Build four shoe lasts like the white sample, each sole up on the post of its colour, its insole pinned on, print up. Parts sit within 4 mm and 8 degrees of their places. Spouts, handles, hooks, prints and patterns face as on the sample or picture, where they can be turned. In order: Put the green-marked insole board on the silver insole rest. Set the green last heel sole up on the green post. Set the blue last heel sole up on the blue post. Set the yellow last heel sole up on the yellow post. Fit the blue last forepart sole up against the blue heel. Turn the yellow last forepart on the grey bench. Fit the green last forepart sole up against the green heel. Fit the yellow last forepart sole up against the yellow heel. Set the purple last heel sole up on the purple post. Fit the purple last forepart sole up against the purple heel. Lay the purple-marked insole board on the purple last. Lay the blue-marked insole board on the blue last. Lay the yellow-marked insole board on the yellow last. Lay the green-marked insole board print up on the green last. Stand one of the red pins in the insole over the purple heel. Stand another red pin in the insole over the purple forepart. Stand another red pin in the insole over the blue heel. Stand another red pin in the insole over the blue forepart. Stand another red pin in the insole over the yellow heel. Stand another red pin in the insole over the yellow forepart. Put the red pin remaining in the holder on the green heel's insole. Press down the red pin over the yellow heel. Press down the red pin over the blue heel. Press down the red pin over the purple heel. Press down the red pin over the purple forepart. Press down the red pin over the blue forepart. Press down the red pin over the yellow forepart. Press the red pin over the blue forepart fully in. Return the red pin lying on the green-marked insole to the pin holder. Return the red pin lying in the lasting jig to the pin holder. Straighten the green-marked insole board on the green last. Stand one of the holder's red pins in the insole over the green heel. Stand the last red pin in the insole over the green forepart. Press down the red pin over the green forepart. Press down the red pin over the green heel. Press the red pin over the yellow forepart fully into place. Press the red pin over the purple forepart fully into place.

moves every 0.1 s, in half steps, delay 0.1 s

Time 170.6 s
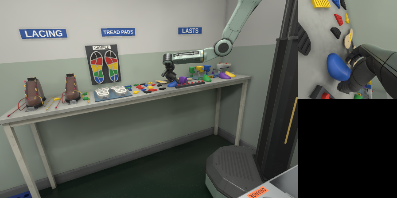C518 R552565553560577524462500592077t519508649i530605650m508603650r487549579e615505489

R495516493514502491500t500501500i500498500m500499500r500500501
R493520492520502488500r500500501
R494518495517502489500
R496514495513500493500t500501500i500498500m500498500
R499508497506500497500t500504500i500495500m500495500
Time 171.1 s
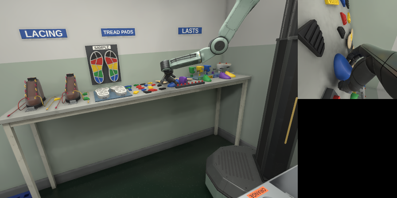C518 R552569552566568532463492592069t519513649i531601650m508600650r487548580e607501488

R503506499i500495500
R502504501t501504500i500495500m500495500
Rt501504500i500495500m500495500
Rm500495500
Rt501499500i501500500m500495500
